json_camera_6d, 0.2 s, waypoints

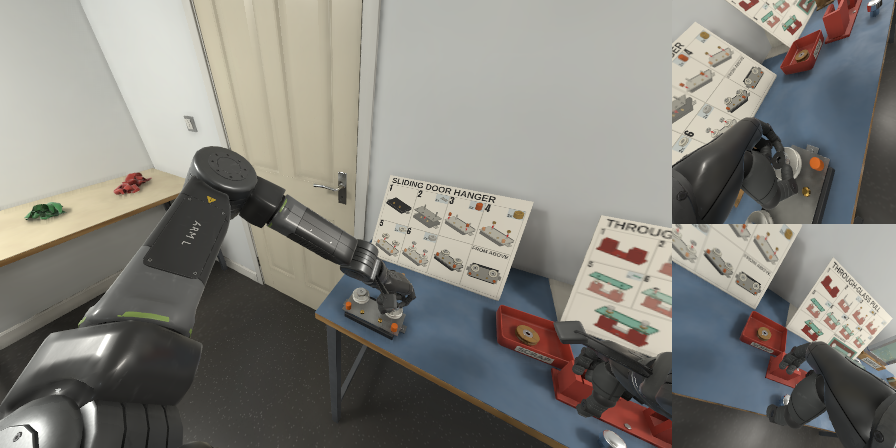R 410 271 382, 1 84 54, 68 -40 61, 56, tips 15 11 124, 24 82 125, 6 82 125, -10 40 66, -21 39 59. L 156 228 624, 1 84 55, -94 19 -27, 10, tips 19 -30 106, 18 -64 108, 7 -45 63, -10 -43 56, -22 -42 51. Base. Camera 576, -1 -84 -54
{"right": {"position": [0.410, 0.271, 0.382], "rotation": [-0.735, -0.365, 0.571, 0.678, -0.403, 0.615], "gripper": 0.056, "thumb": [0.015, 0.011, 0.124], "index": [0.024, 0.082, 0.125], "middle": [0.006, 0.082, 0.125], "ring": [-0.010, 0.040, 0.066], "little": [-0.021, 0.039, 0.059]}, "left": {"position": [0.156, 0.228, 0.624], "rotation": [0.335, 0.511, -0.792, -0.942, 0.192, -0.275], "gripper": 0.010, "thumb": [0.019, -0.030, 0.106], "index": [0.018, -0.064, 0.108], "middle": [0.007, -0.045, 0.063], "ring": [-0.010, -0.043, 0.056], "little": [-0.022, -0.042, 0.051]}, "base": [0.000, 0.000, 0.000]}

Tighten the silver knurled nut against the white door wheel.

{"right": {"position": [0.411, 0.271, 0.382], "rotation": [-0.734, -0.362, 0.575, 0.679, -0.403, 0.614], "gripper": 0.056, "thumb": [0.015, 0.011, 0.124], "index": [0.023, 0.082, 0.125], "middle": [0.006, 0.082, 0.125], "ring": [-0.010, 0.040, 0.066], "little": [-0.021, 0.040, 0.058]}, "left": {"position": [0.156, 0.227, 0.625], "rotation": [0.128, 0.543, -0.830, -0.992, 0.076, -0.104], "gripper": 0.000, "thumb": [0.017, -0.035, 0.104], "index": [0.019, -0.056, 0.105], "middle": [0.007, -0.045, 0.063], "ring": [-0.010, -0.043, 0.056], "little": [-0.021, -0.041, 0.052]}, "base": [0.000, 0.000, -0.001]}
